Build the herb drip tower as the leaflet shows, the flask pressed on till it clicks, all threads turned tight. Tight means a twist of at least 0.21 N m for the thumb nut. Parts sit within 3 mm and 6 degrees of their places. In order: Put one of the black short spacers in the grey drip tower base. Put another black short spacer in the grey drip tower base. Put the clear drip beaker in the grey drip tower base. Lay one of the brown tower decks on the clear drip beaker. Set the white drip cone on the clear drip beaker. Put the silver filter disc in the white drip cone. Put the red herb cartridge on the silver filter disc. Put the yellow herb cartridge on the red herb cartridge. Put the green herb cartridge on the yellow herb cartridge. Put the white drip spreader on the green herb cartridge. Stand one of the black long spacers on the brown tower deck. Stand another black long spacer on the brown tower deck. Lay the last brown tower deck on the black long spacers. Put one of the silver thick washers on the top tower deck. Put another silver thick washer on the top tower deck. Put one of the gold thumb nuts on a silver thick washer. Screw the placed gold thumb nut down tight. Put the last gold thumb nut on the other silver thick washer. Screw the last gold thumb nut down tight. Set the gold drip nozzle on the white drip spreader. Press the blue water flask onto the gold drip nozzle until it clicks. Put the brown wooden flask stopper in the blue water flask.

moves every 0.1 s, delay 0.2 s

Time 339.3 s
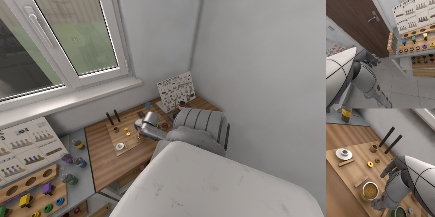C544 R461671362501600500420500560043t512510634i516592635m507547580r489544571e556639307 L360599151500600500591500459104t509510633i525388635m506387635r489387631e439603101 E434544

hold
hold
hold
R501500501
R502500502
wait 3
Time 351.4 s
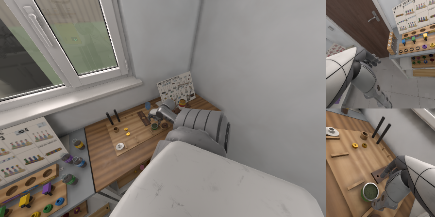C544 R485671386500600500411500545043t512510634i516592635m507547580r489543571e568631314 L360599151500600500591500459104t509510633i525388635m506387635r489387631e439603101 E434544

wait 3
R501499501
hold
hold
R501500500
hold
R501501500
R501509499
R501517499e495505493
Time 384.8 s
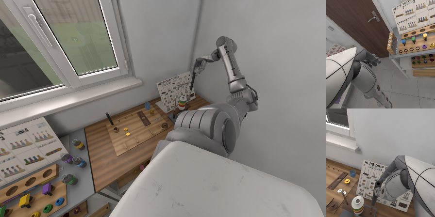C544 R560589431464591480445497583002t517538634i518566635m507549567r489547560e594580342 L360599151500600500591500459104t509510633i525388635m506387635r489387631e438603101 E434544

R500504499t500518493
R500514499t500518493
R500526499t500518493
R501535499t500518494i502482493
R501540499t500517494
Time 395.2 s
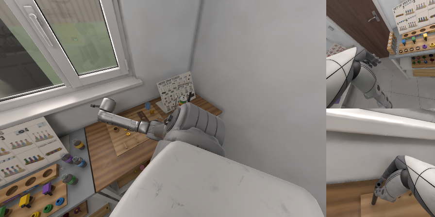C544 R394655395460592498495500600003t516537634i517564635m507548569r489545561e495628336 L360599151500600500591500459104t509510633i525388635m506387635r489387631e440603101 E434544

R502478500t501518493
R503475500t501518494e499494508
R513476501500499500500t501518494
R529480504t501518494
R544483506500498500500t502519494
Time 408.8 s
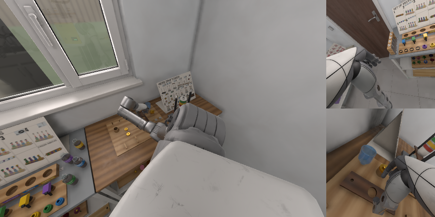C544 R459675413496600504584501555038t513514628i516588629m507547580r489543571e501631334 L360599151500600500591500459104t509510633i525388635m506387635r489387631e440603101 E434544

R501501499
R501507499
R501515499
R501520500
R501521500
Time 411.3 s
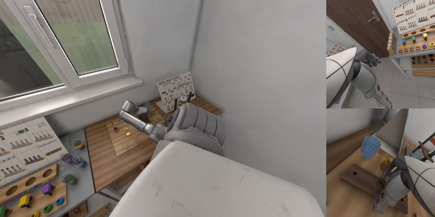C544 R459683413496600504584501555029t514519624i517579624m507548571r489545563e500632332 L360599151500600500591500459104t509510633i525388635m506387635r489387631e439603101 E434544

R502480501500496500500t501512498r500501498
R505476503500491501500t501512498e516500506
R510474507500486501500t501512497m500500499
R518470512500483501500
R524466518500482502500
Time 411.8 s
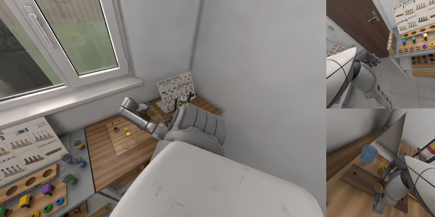C544 R461672415494600504575502567029t514519623i517579624m507548568r489546561e506632334 L360599151500600500591500459104t509510633i525388635m506387635r489387631e440603101 E434544

R527464521500481502500
R529463522500480502500
R530462522500481502500
R531462522500481503500e540485517
R531462520501481502500e541482517
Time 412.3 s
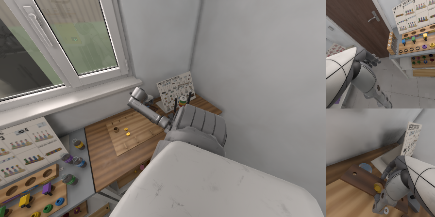C544 R475653425490600501548504588029t514519623i517579624m507548568r489546561e525629341 L360599151500600500591500459104t509510633i525388635m506387635r489387631e439603101 E434544

R532461517501481502500
R533460514500481502500
R533460510500481502500
R533459505500481502500
R534459501500481503500
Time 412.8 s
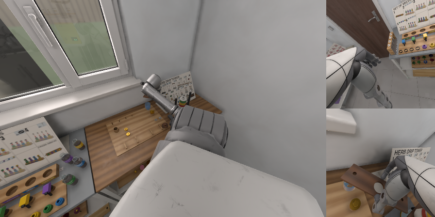C544 R489636432487599498519504598029t514519623i517579624m507548568r489546561e545620348 L360599151500600500591500459104t509510633i525388635m506387635r489387631e439603101 E434544

R535458497500481503500
R535458493500481502500
R536458488500482502500
R537459485500482502500
R539463483500482502500
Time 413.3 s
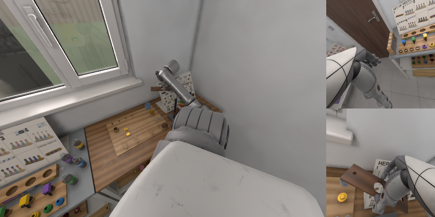C544 R506615430485599494485503599029t514519623i517579624m507548568r489546561e563610348 L360599151500600500591500459104t509510633i525388635m506387635r489387631e439603101 E434544

R542466482500482502500
R547475484499482502500
R551485487499483501500
R551500491499487501500
R547511495499491501500
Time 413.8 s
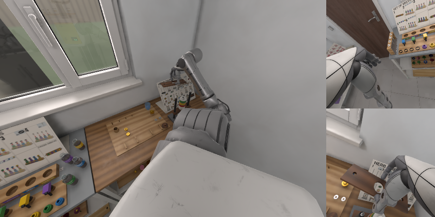C544 R530600422485598490452501588029t514519623i517579624m507548568r489546561e579603343 L360599151500600500591500459104t509510633i525388635m506387635r489387631e439603101 E434544

R536515498499494501500
R524513500
R512508500500499500500
R504502499
hold
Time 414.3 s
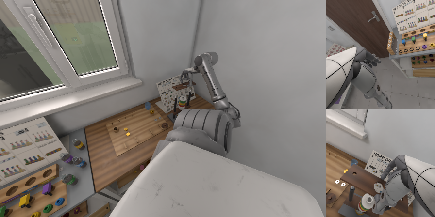C544 R543606421484598489445501584029t514519623i517579624m507548568r489546561e584604336 L360599151500600500591500459104t509510633i525388635m506387635r489387631e438603101 E434544

hold
R501509499501500498500
R500520499502500497500
R500526498503501497500
R500525498503501497500
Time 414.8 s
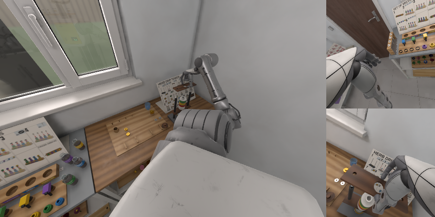C544 R543610421487599490445501584029t514519623i517579624m507548568r489546561e584606335 L360599151500600500591500459104t509510633i525388635m506387635r489387631e438603101 E434544

R501520498
R501514498501500499500
R501510499
R500507499
R500504499
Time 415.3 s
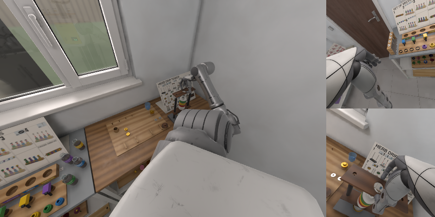C544 R543620421490599492446501584029t514519623i517579624m507548568r489546561e583611330 L360599151500600500591500459104t509510633i525388635m506387635r489387631e438603101 E434544

hold
hold
hold
R501506500t503509499i501490496
R501513500t503508499i501491497
R501515499t503507499i500493497
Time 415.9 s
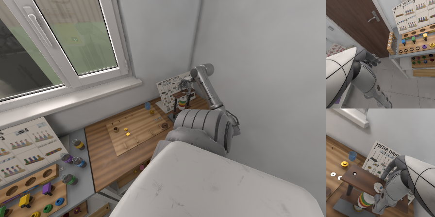C544 R543623421490599493446501584029t514518623i517579624m507548568r489546561e583611330 L360599151500600500591500459104t509510633i525388635m506387635r489387631e439603101 E434544

R501511499t503506499i500494498
R501506499t502505499
Rt502505499i500495498
Rt502505500m500500501r500500501
Rt502504500i500495499
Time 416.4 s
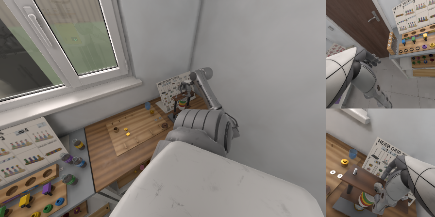C544 R543627421490599493446501584029t514518623i517579623m507548568r489546561e582613328 L360599151500600500591500459104t509510633i525388635m506387635r489387631e439603101 E434544

Rt501503499i500496499
Rt500501500i500499500
Rt500499500i500501500m500500499r500500499
Rt500499501
Rt500498502i500501500
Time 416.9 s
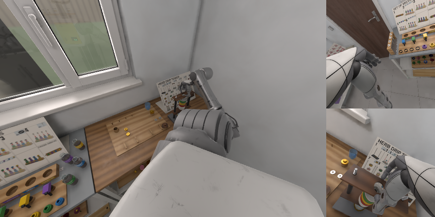C544 R543627421490599493446501584030t514518623i517580623m507548569r489546561e582613328 L360599151500600500591500459104t509510633i525388635m506387635r489387631e439603101 E434544

Ri500502500
Rt499497504i499504502
Rt499496504i500507505m500499504r500499503
Rt499493504i500505505m500499507r500498506
Rt499495501m500499508r500497507
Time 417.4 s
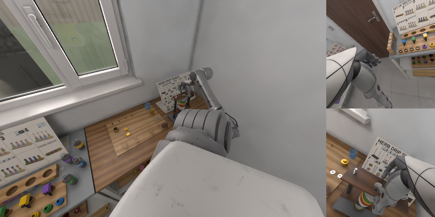C544 R543627421490599493446501584036t513514628i516585626m507548569r489546561e582613328 L360599151500600500591500459104t509510633i525388635m506387635r489387631e439603101 E434544

Rt500500499m500500506r500499506
Rt501504498m500500505r500500504
Rr500500503
Rt500501499
R500497499
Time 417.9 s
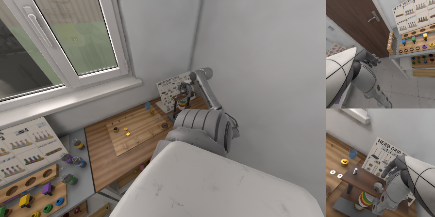C544 R543627421490599493446501584037t513514628i516588629m507547579r489544570e582613328 L360599151500600500591500459104t509510633i525388635m506387635r489387631e439603101 E434544

R500489499
R501481499
R501478499
R501481499
R501488500
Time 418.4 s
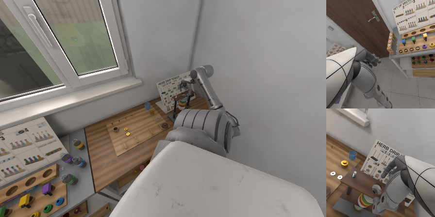C544 R543621421490599493446500584038t513513628i516588629m507547580r489543571e583611330 L360599151500600500591500459104t509510633i525388635m506387635r489387631e438603101 E434544

hold
hold
hold
Ri500502501m500500501
Rt499495504i501508505m499501513
Rt497487507i504516507m498511534
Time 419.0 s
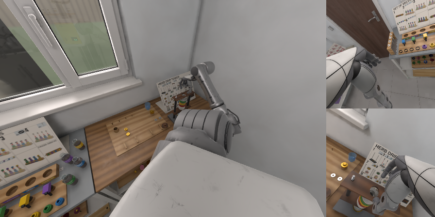C544 R543618421490599493446501584038t513513628i516588629m507547580r489543571e584610331 L360599151500600500591500459104t509510633i525388635m506387635r489387631e439603101 E434544

Rt497482505i505516505m499541549
Rt497485501i506511501m501555538
Ri506507499m502545516
Rt499495499m501528502
hold
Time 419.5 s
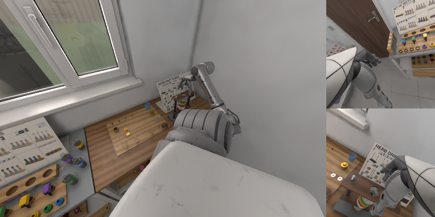C544 R543618421490599493446501584099t509492633i525610636m507603635r489543571e584610331 L360599151500600500591500459104t509510633i525388635m506387635r489387631e439603101 E434544

Rm500506500
R498494498t501506501i500497500m500493500
R492486497t502510501i500494500m500488500
R479481495501500499500t502511500i500492500m500488500
R463483493501500498500t502510500i500493499m500490500
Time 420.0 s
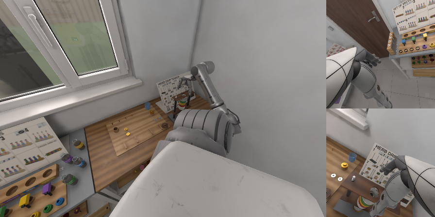C544 R541615420490599493446501584090t510498634i526605636m507603635r489543571e584609332 L360599151500600500591500459104t509510633i525388635m506387635r489387631e438603101 E434544

R451490490502500497500t502510500i500492499m500491500
R444497489503499497500t502510500i500491500m500490500e480508513
R443502488503499497500t502510500i500490500m500490500e477509513
R443503488502500497500t502510500i500490500m500489500e475507515
R449512489502500497500t502510500i500490500m500489500
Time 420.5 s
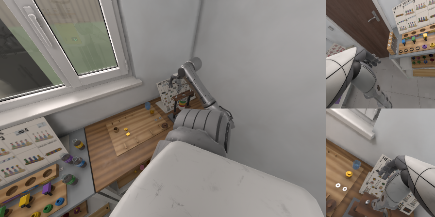C544 R515612416496600497446500584058t513514634i526591635m507587635r489543571e576611338 L360599151500600500591500459104t509510633i525388635m506387635r489387631e439603101 E434544

R459528492502499497500t501509500i500490500m500495500
R473544494t501507500i500490500m500495500
R484553496501500500500t500502500i500495500m500496500
R491557497501500500500t500502500i500496500
R495558498t500503500r500500499
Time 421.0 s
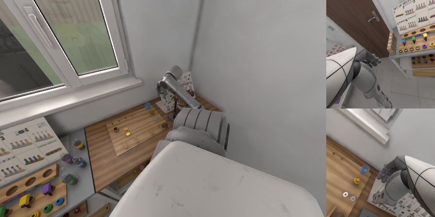C544 R499628413500600499445501584036t514525634i526577635m506576635r489543571e568618337 L360599151500600500591500459104t509510633i525388635m506387635r489387631e439603101 E434544

R497559498t500499500r500500501
R499560499t500501500i500499500r500500501
R500557499501500500500
R501553499t500501500
R502546499
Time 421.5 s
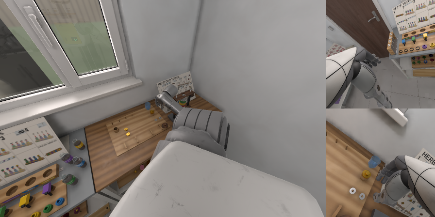C544 R497658412500600499445501584033t515526634i525575635m506575635r489543572e564628326 L360599151500600500591500459104t509510633i525388635m506387635r489387631e439603101 E434544

R502536500r500500499
R502522500
R502510499
hold
hold
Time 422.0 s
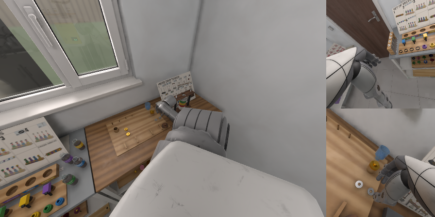C544 R497674412500600500445500584032t515526634i525575635m506575635r489543571e561632321 L360599151500600500591500459104t509510633i525388635m506387635r489387631e439603101 E434544

R501499500
hold
hold
R501499501
hold
R500499501
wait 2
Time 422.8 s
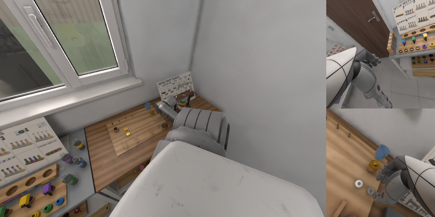C544 R497674413500600500445500584032t515526634i525575635m506575635r489543571e561632321 L360599151500600500591500459104t509510633i525388635m506387635r489387631e439603101 E434544

R501508500
R500517500
R500522499
R500521499
R501519499
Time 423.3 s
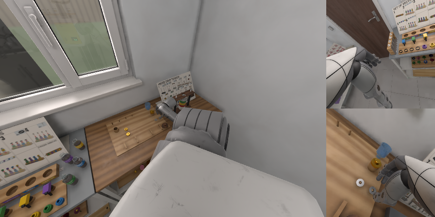C544 R496680413500600500445501584032t515526634i525575635m506575635r489543571e560633320 L360599151500600500591500459104t509510633i525388635m506387635r489387631e439603101 E434544

R500514500t500501500i500498500m500498500
R500508500t501504500i500495500m500495500
R501504500i500495500
Rt501504500i500495500m500495500
Rt501504500i500495500m500495500
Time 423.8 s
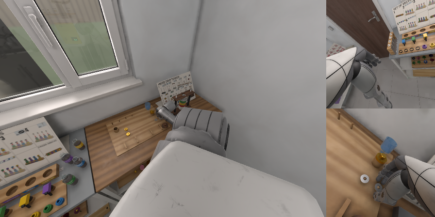C544 R496686413500600500445500584024t515530634i526570636m506570635r489543571e558634319 L360599151500600500591500459104t509510633i525388635m506387635r489387631e439603101 E434544

Ri500494500m500495500
Rt500499500i500494500m500495500
Ri500499500m500495500
Rt501506499i499497499m500499499
Rt502515497i499495498m500497498r500500498
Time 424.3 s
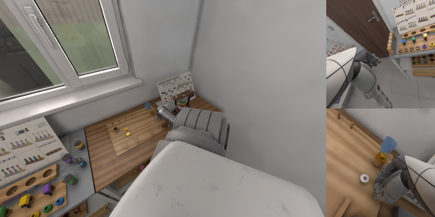C544 R496686413500600500445500584018t515529634i526565636m506563636r489543571e558634319 L360599151500600500591500459104t509510633i525388635m506387635r489387631e439603101 E434544

Rt502520494i499491497m500495497r500500497
Rt502518494m500494497r500500497
Rt502519494i498489496m500493497r500500497
Rt501518494r500500497
Rt501518494r500500497
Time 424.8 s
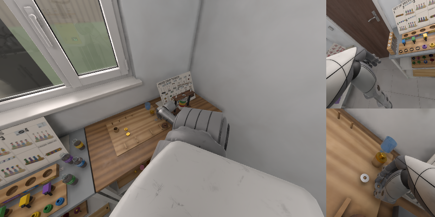C544 R496686413500600500445500584014t516534634i526565636m507563635r489544567e558634319 L360599151500600500591500459104t509510633i525388635m506387635r489387631e439603101 E434544

R500499500t501514496i498491497m499496498r500501497
R500492500t501516495m499495498r500501497
R500482500t501514496m500496498r500501497
R501472500t501514496
R501466500t501513496i498492497r500501498
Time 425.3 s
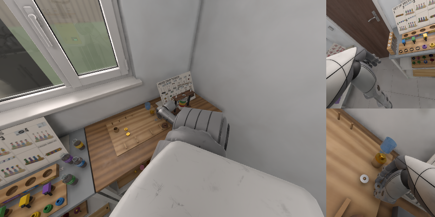C544 R496681413500600500445500584015t516533634i526565636m507563634r489545562e559634319 L360599151500600500591500459104t509510633i525388635m506387635r489387631e439603101 E434544

R501459500t501514496i498491497
R501453500t501516495i498490497r500502499
R501448500t501518494i498489496m499494497e506490514
R501446500t501519494i498488496e505488517
R502445502t501518494
